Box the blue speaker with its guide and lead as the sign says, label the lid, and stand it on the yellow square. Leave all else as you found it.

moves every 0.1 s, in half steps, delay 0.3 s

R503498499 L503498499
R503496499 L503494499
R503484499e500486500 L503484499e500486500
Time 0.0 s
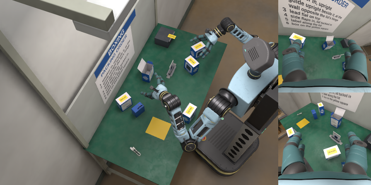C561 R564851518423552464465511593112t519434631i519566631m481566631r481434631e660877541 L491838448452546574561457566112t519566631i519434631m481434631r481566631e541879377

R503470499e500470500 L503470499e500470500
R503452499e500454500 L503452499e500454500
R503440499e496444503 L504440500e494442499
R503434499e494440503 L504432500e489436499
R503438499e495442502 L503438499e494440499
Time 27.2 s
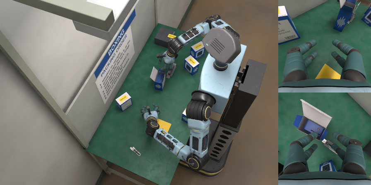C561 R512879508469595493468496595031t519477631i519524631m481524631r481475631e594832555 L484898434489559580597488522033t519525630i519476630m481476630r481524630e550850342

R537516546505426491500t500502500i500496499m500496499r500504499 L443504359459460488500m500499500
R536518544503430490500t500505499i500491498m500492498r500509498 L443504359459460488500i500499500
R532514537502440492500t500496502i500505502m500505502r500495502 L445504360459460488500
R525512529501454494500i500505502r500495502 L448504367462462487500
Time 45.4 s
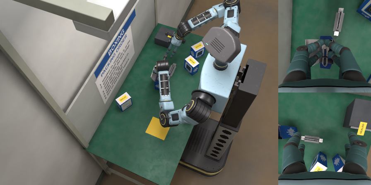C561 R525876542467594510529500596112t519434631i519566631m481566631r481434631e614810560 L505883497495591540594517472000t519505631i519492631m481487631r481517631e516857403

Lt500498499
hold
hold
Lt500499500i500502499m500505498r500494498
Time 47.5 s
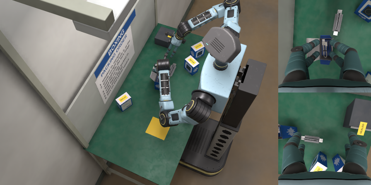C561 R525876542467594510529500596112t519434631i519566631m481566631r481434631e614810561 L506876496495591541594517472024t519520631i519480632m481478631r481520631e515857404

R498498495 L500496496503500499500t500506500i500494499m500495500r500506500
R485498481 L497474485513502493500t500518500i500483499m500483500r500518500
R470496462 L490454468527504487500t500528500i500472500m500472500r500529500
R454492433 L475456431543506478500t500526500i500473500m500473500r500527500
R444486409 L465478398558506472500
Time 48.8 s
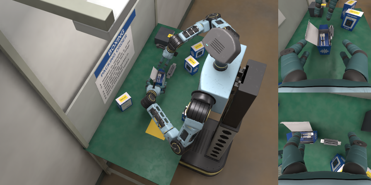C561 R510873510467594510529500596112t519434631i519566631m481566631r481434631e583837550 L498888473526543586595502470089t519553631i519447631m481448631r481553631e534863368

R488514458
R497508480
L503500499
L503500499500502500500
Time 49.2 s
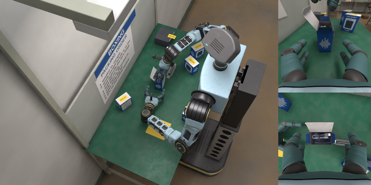C561 R504875496468594510529499596112t519434631i519566631m481566631r481434631e574842543 L497898471528526592596500471089t519553631i519447631m481447631r481553631e537864371

hold
hold
hold
hold
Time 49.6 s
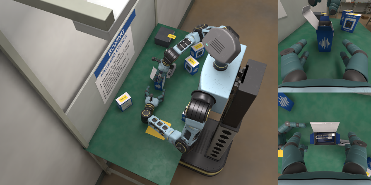C561 R504876493467594510529500596112t519434631i519566631m481566631r481434631e572843542 L497899471528526592596500471089t519553631i519447631m481447631r481553631e537864371

hold
R502500501 L502498501
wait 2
R501518503501500503500 L509510521500498500500t500489500i500511500m500511500r500489500
R498536504502500505500 L515520540
R498548504501500507500 L519524553t500500499i500503500m500502500r500497500
R499548502502500505500 L518524557t500496500i500509500m500508500r500491500
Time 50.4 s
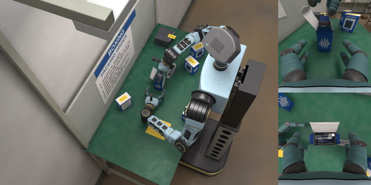C561 R503877494467594510529500596112t519434631i519566631m481566631r481434631e573843542 L497899471529526592595500470088t519552631i519448631m481448631r481552631e536864371

R502534501 L517520554t500499500i500502500m500502500r500498500
L516516547t500493500i500508500m500508500r500492500
L511508531t500498500i500500499m500500499r500500499
Lt500497500i500505500m500505500r500495500
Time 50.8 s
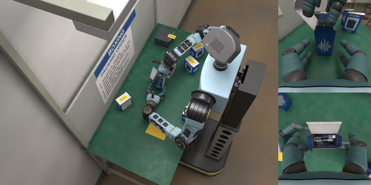C561 R503883494465593510529500596112t519434631i519566631m481566631r481434631e576845542 L499902478528526592596500471074t519546631i519456631m481456632r481544631e537866377

Lt500501500i500498500m500498500r500502500
Lm500498500
Lr500503500
hold
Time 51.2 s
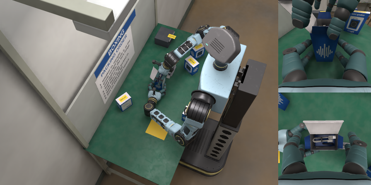C561 R503886494464593511529500596112t519434631i519566631m481566631r481434631e576845541 L501905485528526592596500471063t519541631i519461631m481460631r481539631e536866381

Rt500512500i500488500m500488500r500512500 Lt500495500i500505500m500505500r500495500
R499500497 Li500505500m500505500r500495500
Rt500511500i500489500m500489500r500511500 Li500505500r500495500
Rt500511500i500490500m500489500r500510500 Lt500495500i500505500m500505500r500495500
Rt500511500i500489500m500489500r500511500 Lt500495500i500505500m500505500r500495500
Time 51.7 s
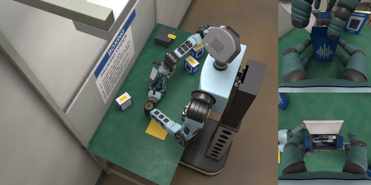C561 R503886494464593511529500596111t519437631i519564631m481563631r481437631e576845542 L501905485528526592596500471064t519540631i519460631m481460631r481540631e536866381

Rt500511500i500489500m500489500r500511500 Lt500495500i500505500m500505500r500495500
Rt500511500i500490500m500489500r500510500 Lt500499500i500501500m500505500r500495500
Rt500511500i500489500m500489500r500511500 Lt500498499i500503499m500503499r500497499
R502500501t500504500i500489500m500489500r500511500 Lt500494499i500509499m500508499r500492499
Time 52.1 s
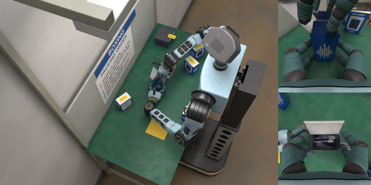C561 R503886494464593511529500596080t519453631i519549632m481549631r481451632e576845541 L501905485528526592596500471052t519534631i519466631m481466631r481534631e536866381

Rt500505500i500496500m500495500r500504500 Lt500492499i500512498m500511498r500489498
Ri500495500m500495500r500505500 Lt500493499i500511498
R501500498t500503499i500496499m500496499r500504499
Rt500506498i500489498m500490498r500511498
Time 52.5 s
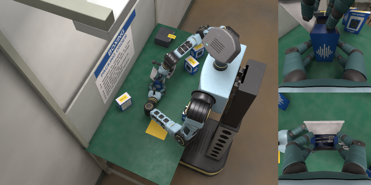C561 R503886494464593511529500596056t519465631i519537632m481536631r481464632e576845541 L501905485528526592596500471049t519533631i519467631m481467631r481533631e536866381

Rt500501500i500499500m500499500r500501500
R501500498i500501500r500499500
Rt500498501
R503500499
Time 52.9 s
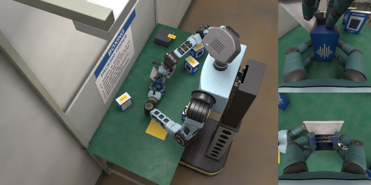C561 R503886494464593511529500596045t519469631i519530631m481530631r481470631e576845541 L501905485528526592596500471048t519532631i519468631m481468631r481532631e536866381

R503500499
hold
hold
R501492498
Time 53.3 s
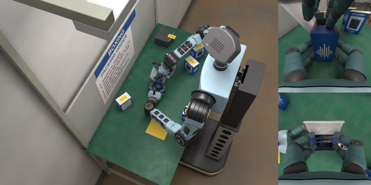C561 R503886494464593511529500596046t519469631i519531631m481531631r481469631e576845541 L501905485528526592596500471048t519532631i519468631m481468631r481532631e536866381

R503478499
R498458499499500497500
R493438501497500492500e469480504
R479434505495500484500
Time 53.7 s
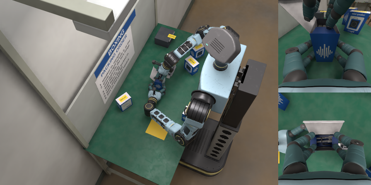C561 R503886494464593511529500596047t519469631i519531631m481531631r481469631e576845541 L501905485528526592596500471048t519532631i519468631m481468631r481532631e536866381

R463444510493500478500
R450468514492500476500
R445494514492500476500
R453516512493500478500
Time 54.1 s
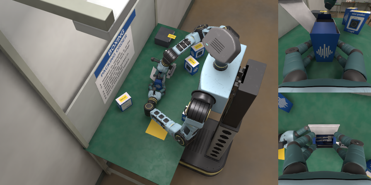C561 R501876495469595509529500596047t519469631i519531631m481531631r481469631e570842541 L501905485528526592596500471048t519532631i519468631m481468631r481532631e536866382

R471534507494500481500
R490542502495500484500
R503538499497500489500
R506526497
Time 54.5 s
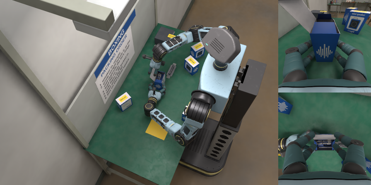C561 R493875497482598505529500596047t519469631i519531631m481531631r481469631e563840538 L501905485528526592596500471048t519532631i519468631m481468631r481532631e536866382

R505514498499500497500
hold
hold
hold
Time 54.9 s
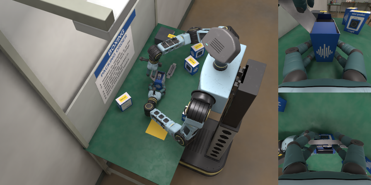C561 R492881497490599503529500596047t519469631i519531631m481531631r481469631e561841536 L501905485528526592596500471048t519532631i519468631m481468631r481532631e537866381

hold
R514502496502500505500
R524508492504500509500
R534514491506500519500
R538516488507500526500
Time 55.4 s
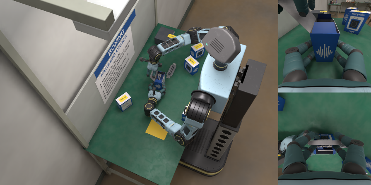C561 R492882497490599503529500596047t519469631i519531631m481531631r481469631e562842536 L501905485528526592596500471048t519532631i519468631m481468631r481532631e536866382

R541516487508500531500
R541514486510500532500e555508524
R543508487510500532500
R543502487510500532500
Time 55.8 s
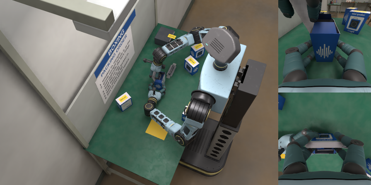C561 R496884496481598506529500596047t519469631i519531631m481531631r481469631e567844538 L501905485528526592596500471048t519532631i519468631m481468631r481532631e536866382

R543500487507500526500
R541500487504500518500
R536500487501500507500
R530500491499500497500
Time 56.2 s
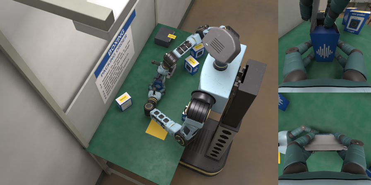C561 R503886494463592512529500596047t519469631i519531631m481531631r481469631e577845542 L501905485528526592596500471048t519532631i519468631m481468631r481532631e536866382

R522502493497500485500
R512502495494500477500
R501502498493500471500
R493500501493500471500
